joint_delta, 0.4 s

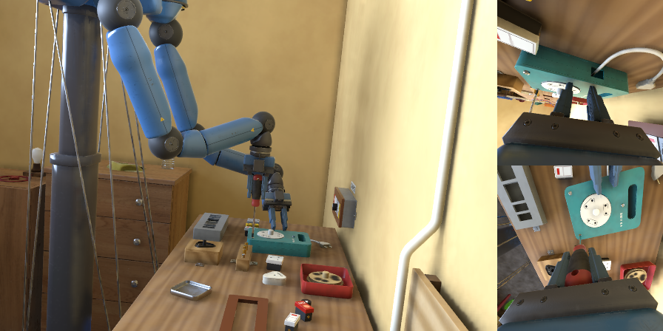R joints -36 18 91 -1 -109 123, 450 51 185, 0 -1 -100, 100 5 0, 33. L joints 16 13 63 46 -80 -100, 527 177 60, 20 -68 -70, 96 28 0, 29. Torso joints 830. Base. Camera 576 -1520 489, -10 99 -14, 99 11 9

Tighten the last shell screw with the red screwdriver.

R500506516500477434467 L500498501498500500515 B500500500
